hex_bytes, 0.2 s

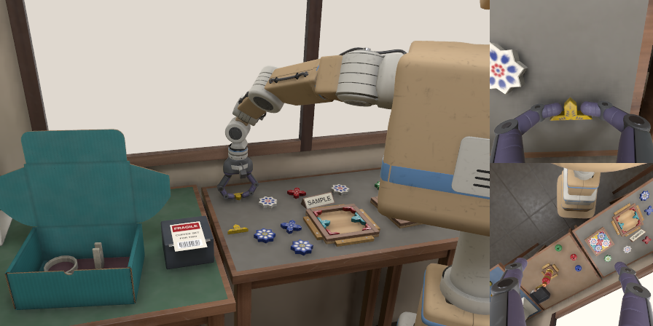R 661 221 1064, 0 100 0, -93 0 37, 126, tips 0 -74 146, 0 74 147. L -17 731 1283, 0 100 0, -97 0 -25, 24, tips 0 20 129, 0 -20 130. Base. Camera 732, 0 43 90, 100 -1 0

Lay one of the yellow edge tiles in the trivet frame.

800800800800800800000800800800800800800800800800800800800E398007B880180083C802800800800
